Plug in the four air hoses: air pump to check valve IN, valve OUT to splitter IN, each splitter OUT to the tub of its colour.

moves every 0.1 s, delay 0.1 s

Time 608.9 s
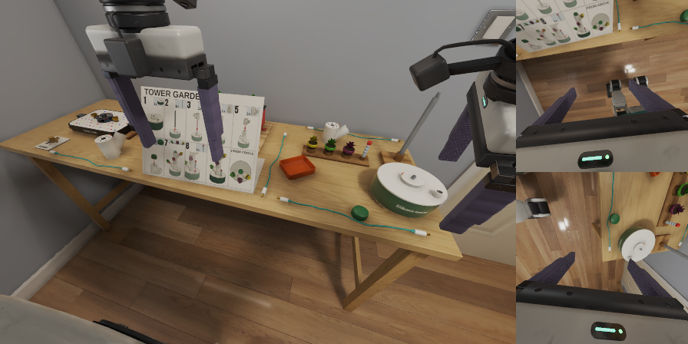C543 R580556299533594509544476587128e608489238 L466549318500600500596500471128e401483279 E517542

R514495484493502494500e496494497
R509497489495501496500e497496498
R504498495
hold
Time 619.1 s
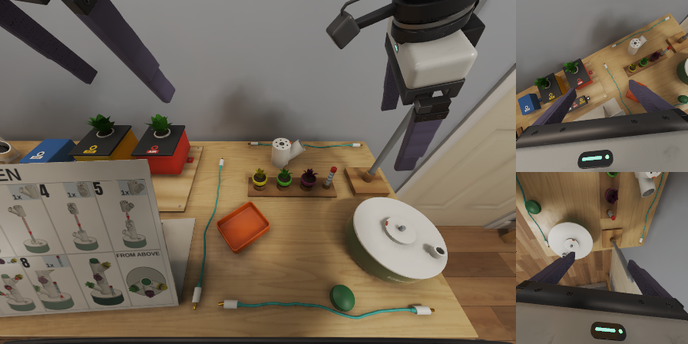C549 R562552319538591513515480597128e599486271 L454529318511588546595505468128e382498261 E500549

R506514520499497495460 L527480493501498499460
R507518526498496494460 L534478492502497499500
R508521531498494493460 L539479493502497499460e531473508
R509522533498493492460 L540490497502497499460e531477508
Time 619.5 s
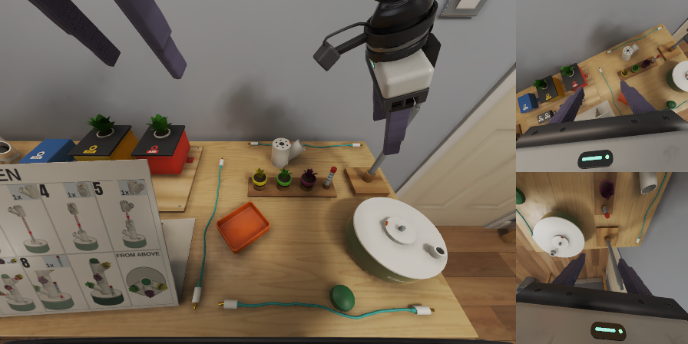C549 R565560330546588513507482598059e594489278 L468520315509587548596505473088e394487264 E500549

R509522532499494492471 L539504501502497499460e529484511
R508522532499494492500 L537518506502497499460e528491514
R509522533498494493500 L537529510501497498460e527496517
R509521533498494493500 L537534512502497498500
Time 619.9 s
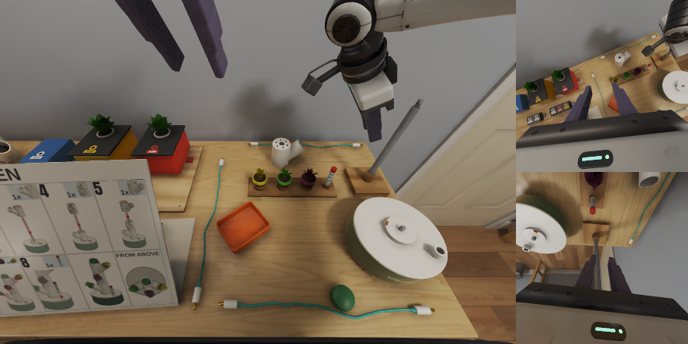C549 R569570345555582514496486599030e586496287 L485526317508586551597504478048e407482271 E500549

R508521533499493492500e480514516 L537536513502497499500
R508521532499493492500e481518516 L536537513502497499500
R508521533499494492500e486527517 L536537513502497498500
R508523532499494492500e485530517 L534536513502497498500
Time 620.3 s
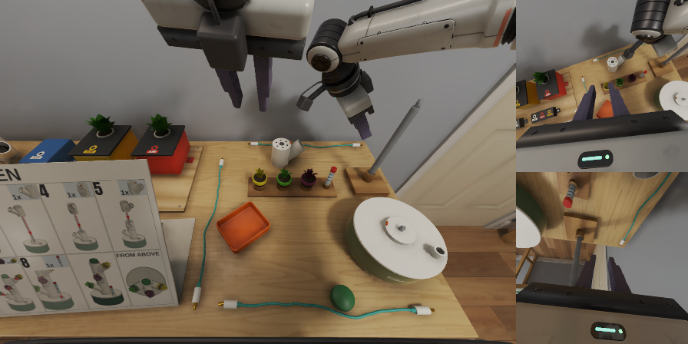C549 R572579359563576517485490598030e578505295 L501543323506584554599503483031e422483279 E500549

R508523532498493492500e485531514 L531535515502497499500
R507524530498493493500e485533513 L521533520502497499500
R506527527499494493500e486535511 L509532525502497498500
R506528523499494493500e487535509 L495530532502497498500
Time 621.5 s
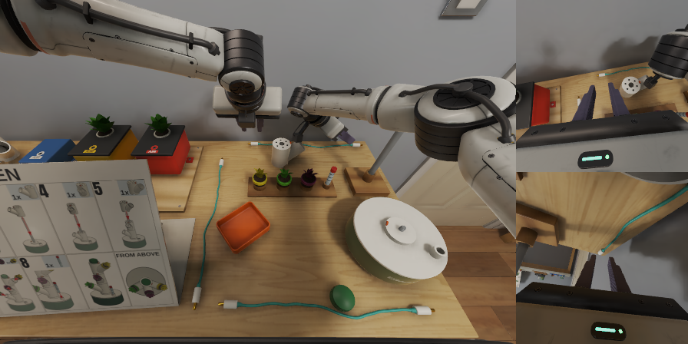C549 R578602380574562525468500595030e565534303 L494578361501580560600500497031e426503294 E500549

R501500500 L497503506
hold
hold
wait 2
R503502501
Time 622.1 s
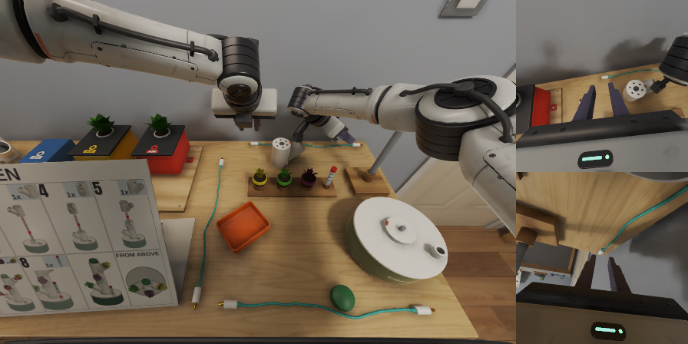C549 R578602380574562525468500595030e565534303 L493579363501579561600501498031e426503294 E500549

R506505502
R511510503
R515513504
R518515505
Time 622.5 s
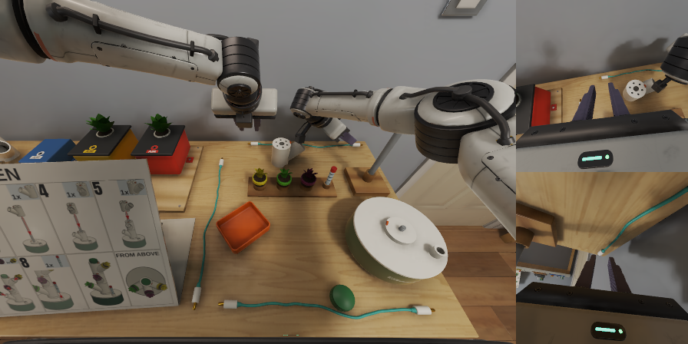C549 R581605381574562525468500595030e566537303 L493579363501579561600501498031e426503294 E500549

R518514506
R515513505
R512509504
R507506503
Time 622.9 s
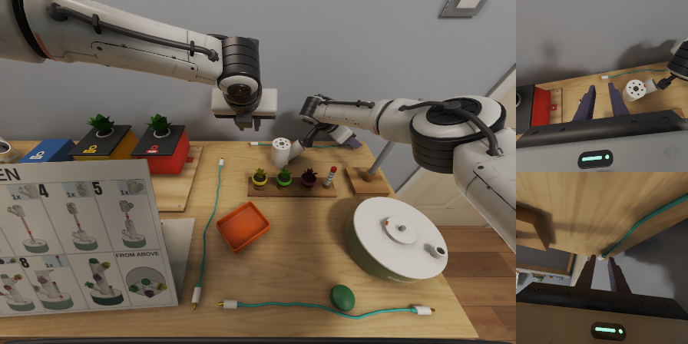C549 R588611383574562525468500595030e567541302 L493579363501579561600501497031e426503294 E500549

R504503502
R501502501
hold
hold
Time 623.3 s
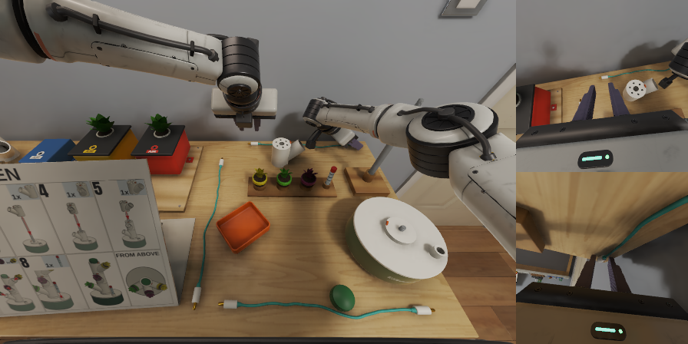C549 R590612384574562525468500595030e567542302 L493579363501579561600501498031e426503294 E500549

R500500500500500500470
hold
hold
hold
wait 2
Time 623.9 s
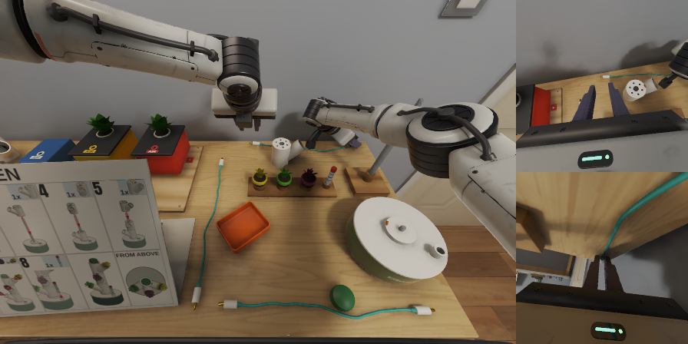C549 R590612384574562525468500595012e567542302 L493579363501579561600501498031e426503294 E500549

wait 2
R500498497500501500500
R500494492500503501500
R499488486500505502500
R499482479499507502500
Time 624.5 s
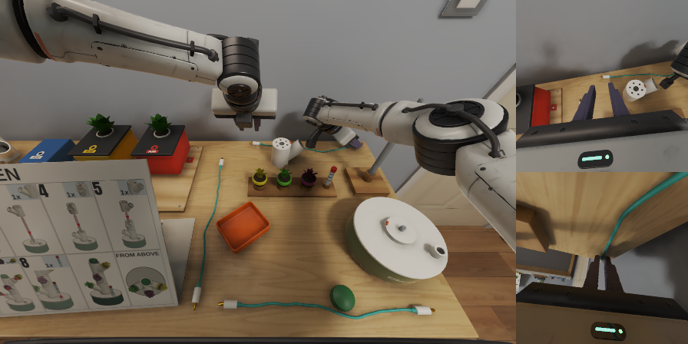C549 R590609380574563523472499596012e570539302 L493579363501579561600501497031e426503294 E500549

R499477472499510503500
R499473467499512504500
R497470466499513504500
R493469468499513505500
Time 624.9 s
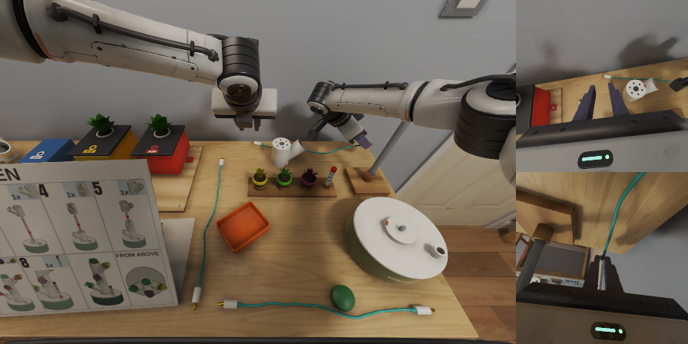C549 R589598367573567510487499599012e579529300 L493579363501579561600501497031e426503294 E500549

R488468472499513507500
R483467477499513509500
R478466481499512510500e498478497
R474466484500511511500e494472496
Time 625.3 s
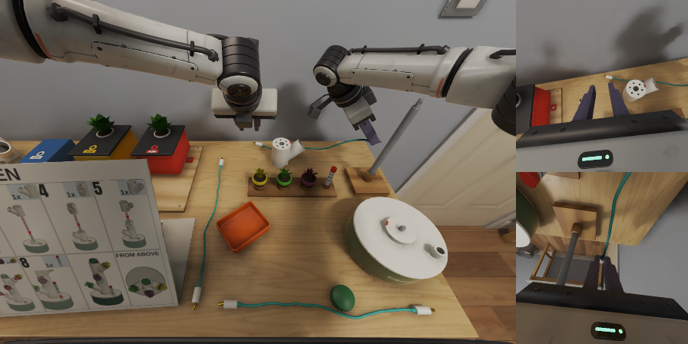C549 R582583357565576497506499600012e582520298 L493579363501579561600501498031e426503294 E500549

R472466486501511511500e492471495 L500501500
R472468487502512511500e491473495
R470470490502512512500e490475494 L500502502
R468473491503512512500e490480495 L500504503
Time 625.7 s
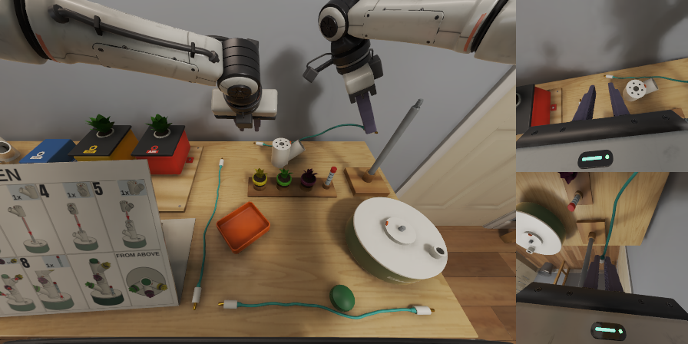C549 R569569351549586489523499597012e578508296 L493580363501579561600501498031e426504294 E500549

R467475493504513511500e493486495 L500506504
R466477494504513512500e492486496 L500508506
R466478495504512512500e492485495 L500508507
R466479496505512511500e494488495 L500509507
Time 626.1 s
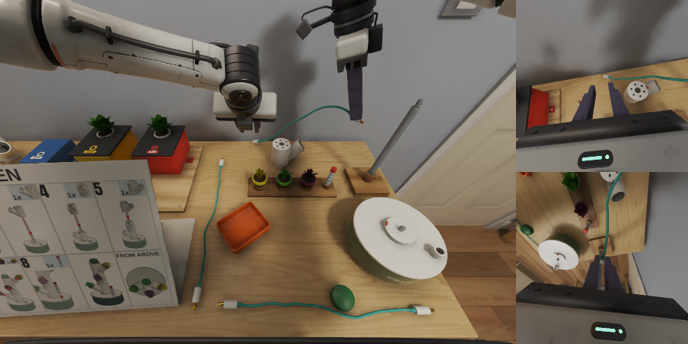C549 R555559348531594487541499591012e575501294 L493583366501579561600501498031e427506295 E500549

R467481497505512510500e494491497 L500510507500500499500
R469482499504512510500e494493498 L500510507
R470485502504511509500e492495499 L500509508
R472487505505509507500 L501509508
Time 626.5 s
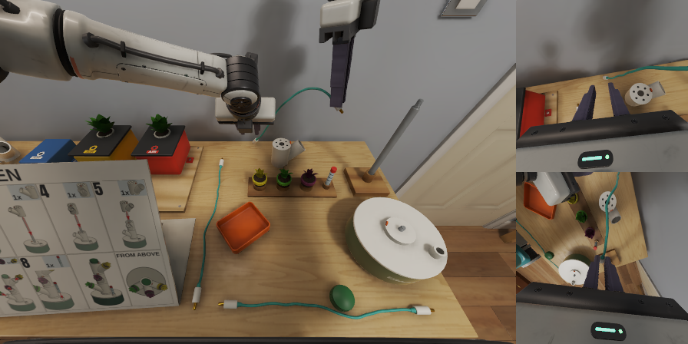C549 R540551347515598490557500582012e571498293 L493587369502579561600500498031e428509297 E500549

R473489508505508506500 L500509507
R474490510505508506500 L500510507
R475492511505507506500 L500510507
R478494512504505505500 L500508506
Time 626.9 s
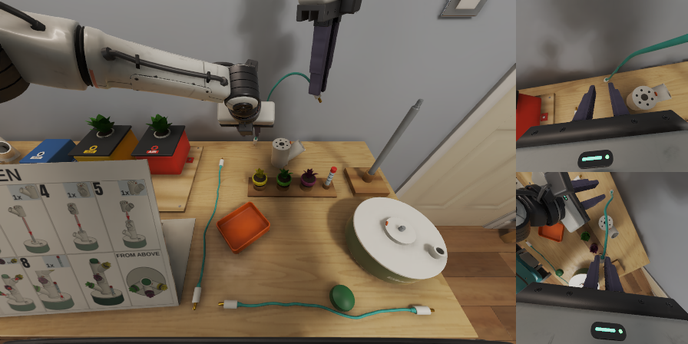C549 R529546351505600496567500575012e566498293 L493592372502580561600500498031e430512298 E500549

R483495511503504504500 L500506505
R487497509503503503500 L501505504
R492499505502502502500
R497500502 L500501501
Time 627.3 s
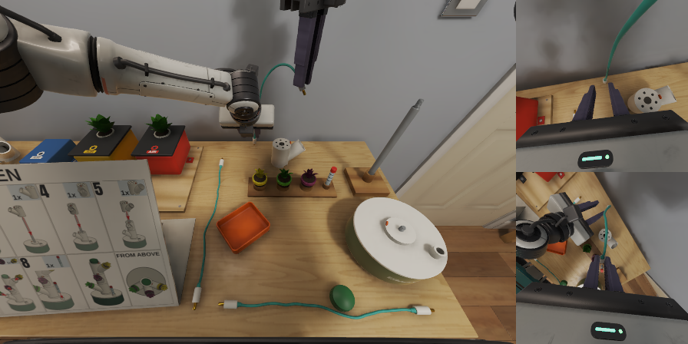C549 R523545355500600500570500571012e561498294 L494594374502579561600500498031e431514299 E500549

R499500501
hold
hold
hold
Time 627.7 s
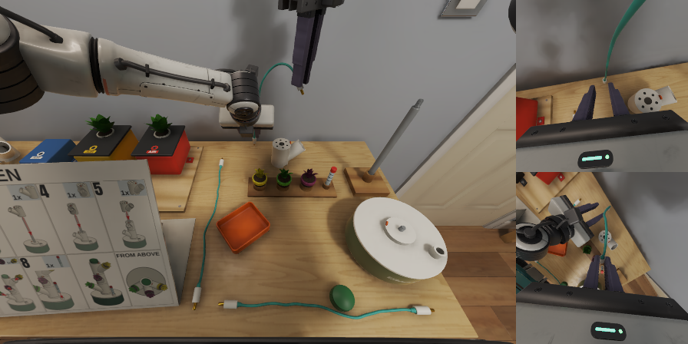C549 R523545355500600500570500571012e560499294 L493594374502579561600500498031e431514299 E500549

L500502501501502501500
L501504502502505501500
L501508504503508501500
L501511506504510501500
L502516509505511502500e496508501
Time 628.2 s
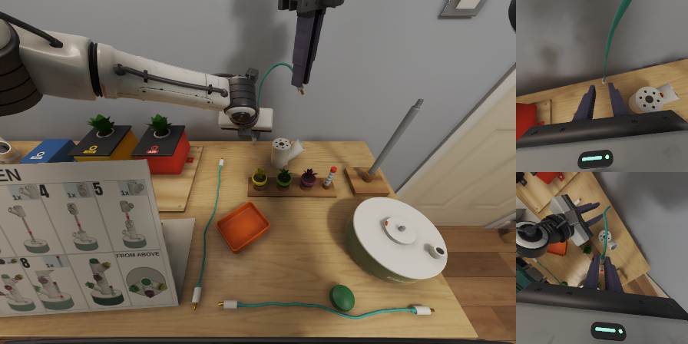C549 R523545355500600500570500571012e560499294 L494596375506577563599502489031e428517299 E500549

L503518512505511502500
L504519514503508501500
L503518515501504500500
L503515513501502500500
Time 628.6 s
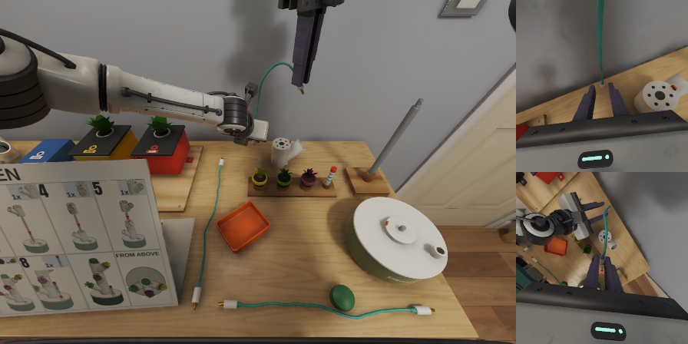C549 R523545355500600500570500571012e560499294 L495604381513574566597505475031e429522300 E500549

L502511510
L501506506
L501503503
L501501501
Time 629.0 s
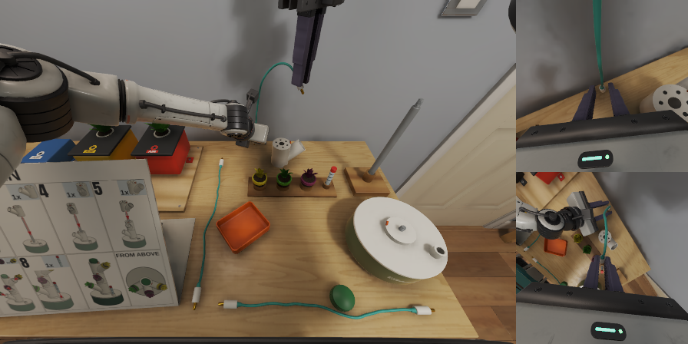C549 R523545355500600500570500571012e560499294 L496608385514574566597505475031e431526301 E500549

hold
L500500500500500500469
hold
hold
hold
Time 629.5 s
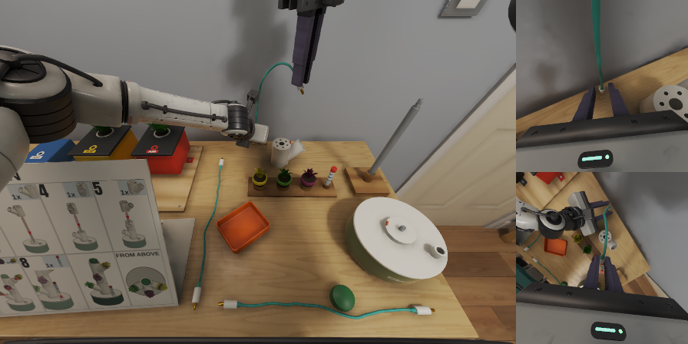C549 R523545355500600500570500571012e560499294 L496608385514574566597505474013e431526301 E500549

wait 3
R500499500 L500499500
R500499499 L500497500
R498497496501500501500 L499490498500502500500
R497495492502499502500e517490494 L498481494499504500500e491484497
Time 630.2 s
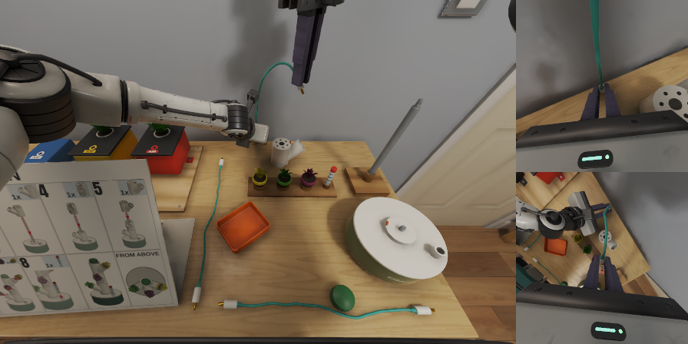C549 R523545355500600500570500571012e561498293 L496607384514574566596505474012e430525301 E500549

R496492487504498505500e528487491 L497469491498506500500e485475494
R494490482505497507500e536488488 L497460488498509501500e480472490
R492489479506496509500e539490486 L496454485498513501500e474472487
R491488478507495510500 L496451482497515501500e471475485
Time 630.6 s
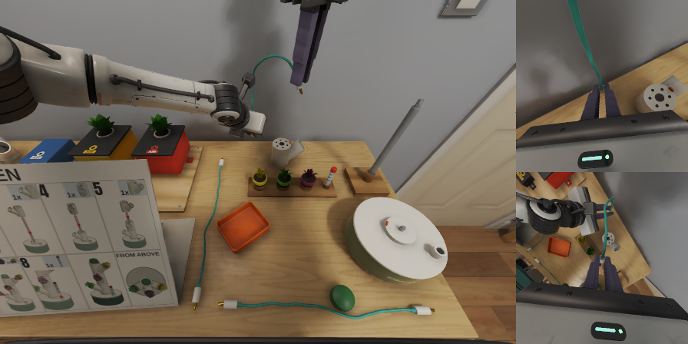C549 R520541349492599507568501574012e576493288 L495593380521575563593505463012e422513297 E500549

R489488478508495511500 L495451480497515501500e472478484
R488489478508495512500 L495451478497515501500e472483483
R486490478508495512500 L494451476497516501500e472488483
R485491478507495511500 L493453475496516501500e475491484
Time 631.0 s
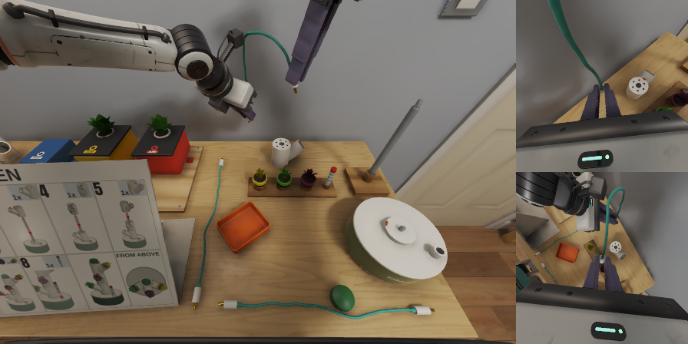C549 R515536339474595518562502579012e592492282 L492571371533578554582505443012e409505289 E500549

R484492478507494510500 L493453475496516501500e480492486
R483493478508494511500 L493453475497516501500e484494488
R483493478508495511500 L492452475497515501500e488493489
R483492478507495510500 L492453475497514501500e493492491
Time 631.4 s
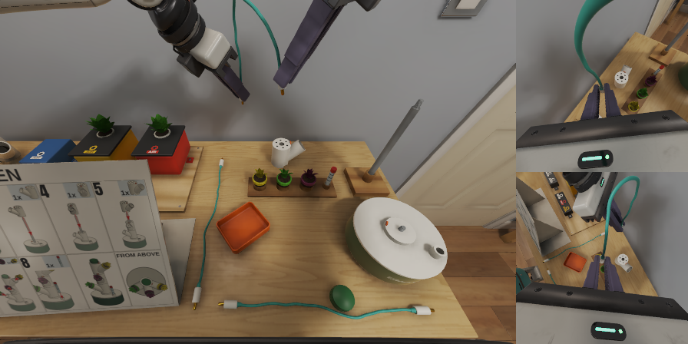C549 R508533329458587527555501584012e602494276 L489550360544580541565503424012e402502283 E500549

R485493480506496508500 L493458477497512500500e496492493
R488494484505497507500 L494465481498510500500e498492494
R492496489503498505500 L496475487499506501500
R495498493 L498484493499503501500
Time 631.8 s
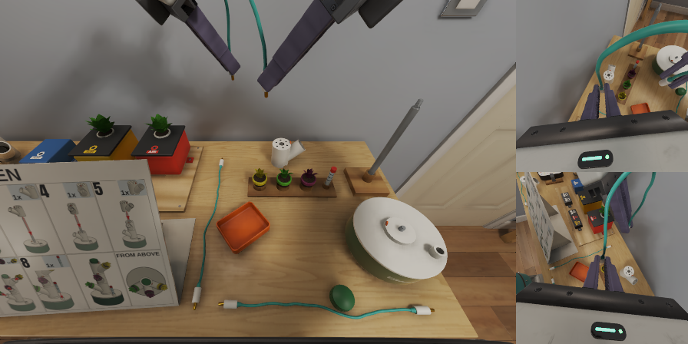C549 R502530321446578532550500586012e607495273 L486533350550581530552500414012e400498280 E500549

R497499497500499501500 L499493497
hold
hold
hold
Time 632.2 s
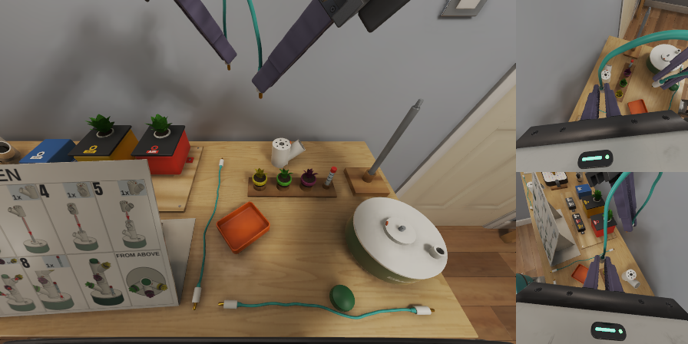C549 R501529320445577531549500587012e607495273 L486530349549582529550500414012e401498280 E500549

B499500502
B497500508
B495500516
B493500524
L499500500 B491500532
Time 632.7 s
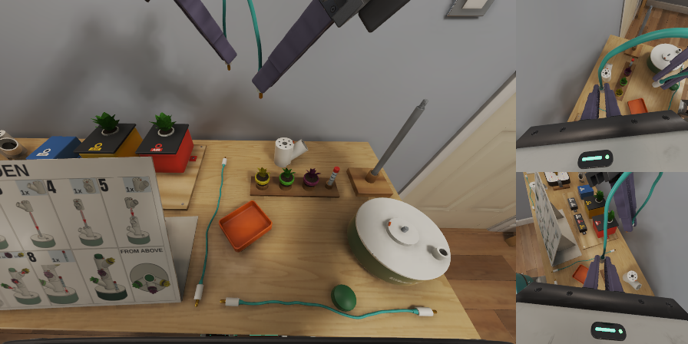C549 R501529320445577531549500587012e606495274 L486530349549582529550500414012e400498279 E500549

B488499540
R499500499 L499499499 B486499547
L499499499 B484499554
B483499560
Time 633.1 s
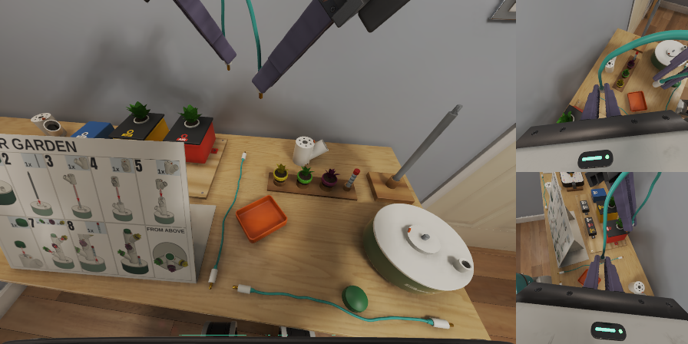C549 R501530320445577531549500587012e605495275 L486530349549582529550500414012e399498277 E500549

R499500500 B481499566
B480499570
B479499574
B478498577
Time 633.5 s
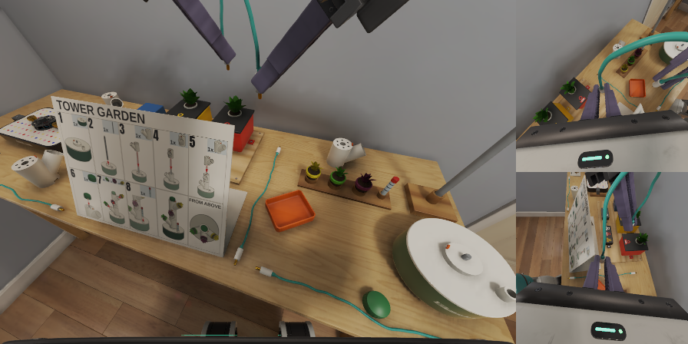C549 R501530320445577531549500587012e605495275 L486530349550582529550500414012e398498276 E500549

B477498579
L500500499 B476498580
B476499581
B476499581
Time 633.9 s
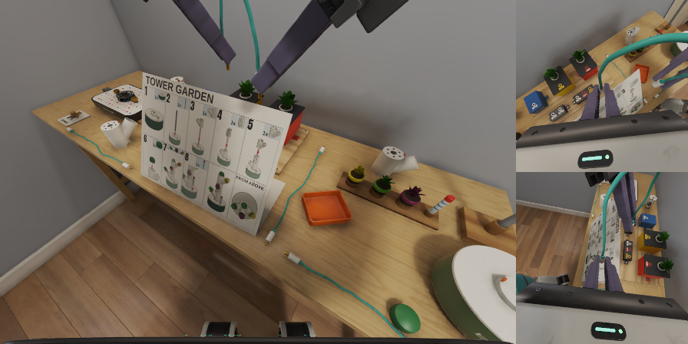C549 R501530320445577531549500587012e605495275 L485530349550582529550500414012e398498275 E500549

B477498580
B478498578
B479498575
B479499571
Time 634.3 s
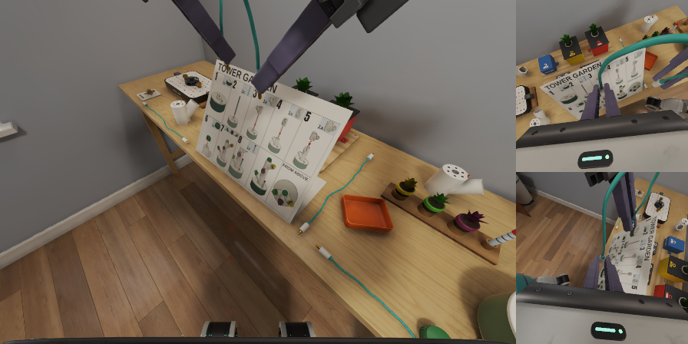C549 R501530320445577531549500587012e605495275 L485530349550582529550500414012e398498276 E500549

B480499567
B482499561
B484499555
L501500501 B486499549
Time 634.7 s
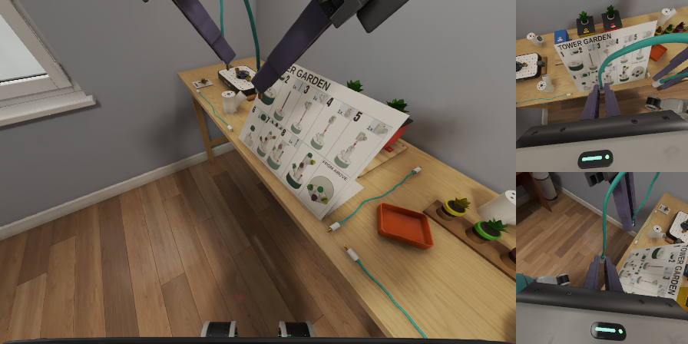C549 R501530320445577531549500587012e605495275 L485530349550582529550500414012e399498277 E500549

B488499542
R501500500 L501500500 B490500534
B493500526
L501500500 B495500518
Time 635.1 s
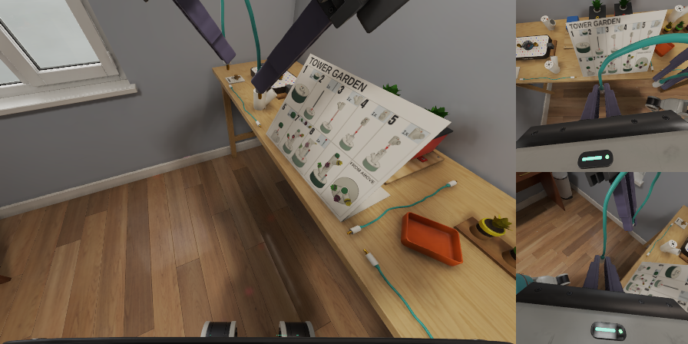C549 R501530320445577531549500587012e606495274 L486530349549582529550500414012e400498279 E500549

B497500510
R501500500 L501500500 B501500505
B508500505
B518500510
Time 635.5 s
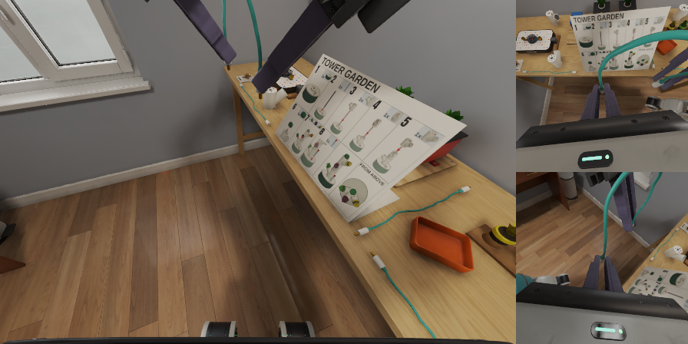C549 R501529320445577531549500587012e607495274 L486530349549582529550500414012e400498281 E500549

L500501502 B529501517
B538501523
B546501528
L499501500 B553501532
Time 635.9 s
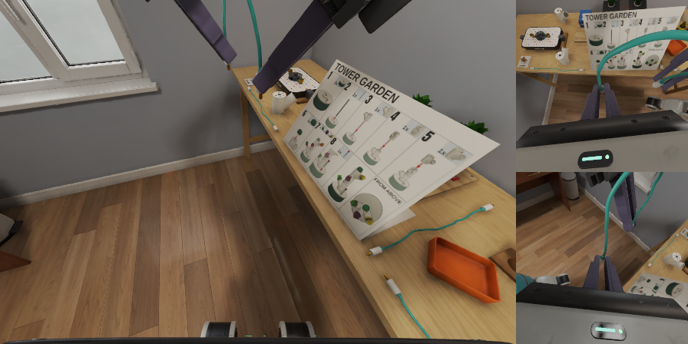C549 R501529320445577531549500587012e606495277 L486530349549582529550500414012e400498282 E500549

B559502535
B563502538
R499500501 B565502539
B566503540
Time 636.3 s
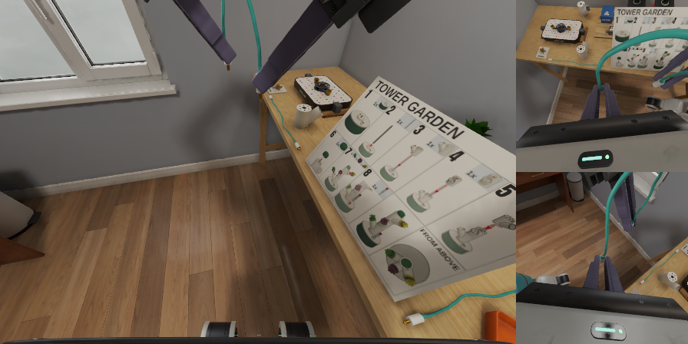C549 R501530320445577531549500587012e606495278 L486530349549582529550500414012e399498282 E500549

B566503540
B564502539
B561502537
B556502534
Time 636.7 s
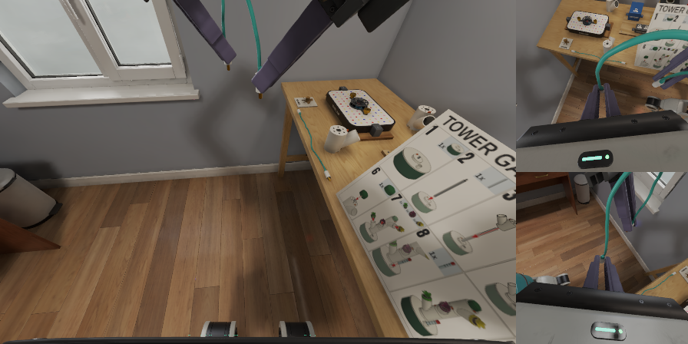C549 R501530320445577531549500587012e606495278 L486530349549582529550500414012e399498282 E500549

B549502530
B541501525
B533500520
L501499499 B524500514
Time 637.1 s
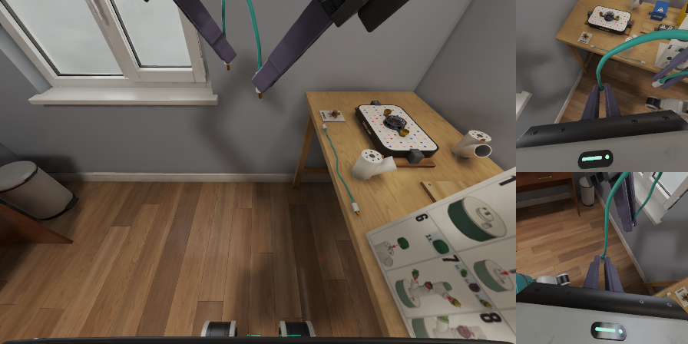C549 R501530320445577531549500587012e606495275 L486530349550582529550500414012e400498281 E500549

R501499499 B514500508
hold
B500500495
B500500487
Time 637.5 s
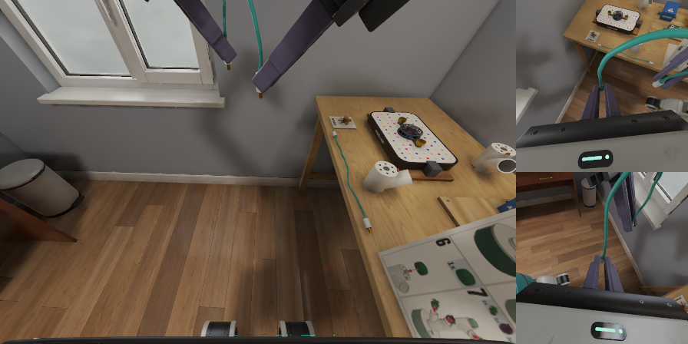C549 R501529320445577531549500587012e607495272 L486530349549582529550500414012e401498281 E500549

B502500480
B503500473
R501501500 L501500500 B503500465
L502500500 B503500458
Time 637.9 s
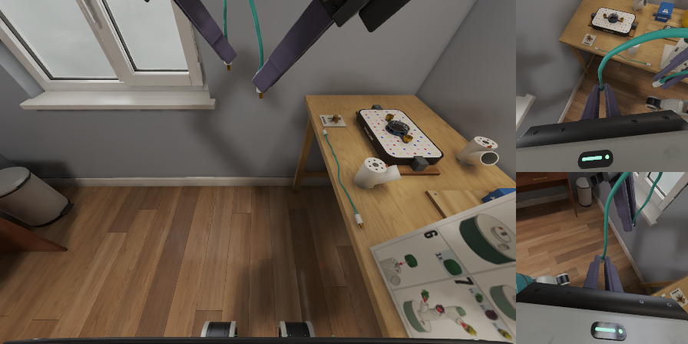C549 R501529320445577531549500587012e608495271 L486530349549582529550500414012e402498282 E500549

B504500452
B504500446
R500500500 B504500440
B505500435
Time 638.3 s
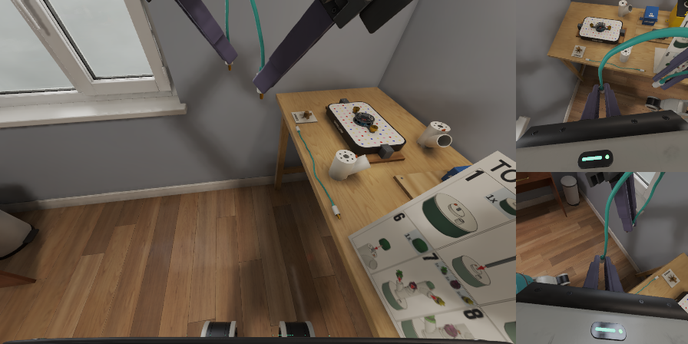C549 R502530320445577531549500587012e609495270 L486530349549582529550500414012e403498283 E500549

L501499500 B505500431
B505499427
R501500500 B506499424
B506500421
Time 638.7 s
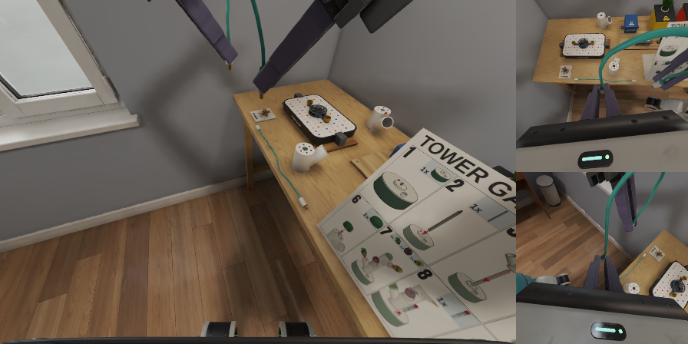C549 R502530320445577531549500587012e609495270 L486530349549582529550500414012e403498284 E500549

R500500500 B506500419
R499500499500501499500 B506499418
B506499418
R501500500500500500500 B506500419
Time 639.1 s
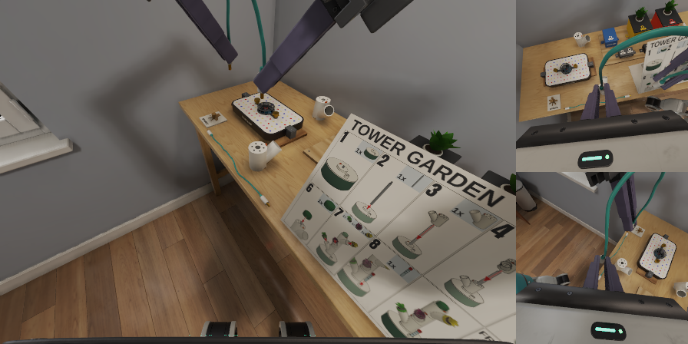C549 R502530320445578532550500587012e609495270 L486530349549582529550500414012e404498284 E500549

B506500420
B505500421
B505499423
B505499427
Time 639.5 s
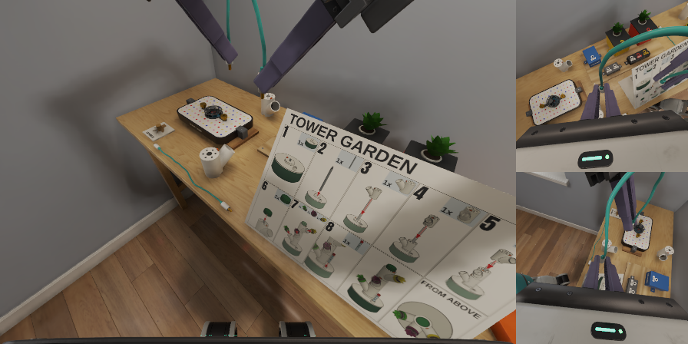C549 R502530320445577531550500587012e609495270 L486530349549582529550500414012e403498284 E500549

B505500431
R499500500 B505500436
B505500441
B504500446
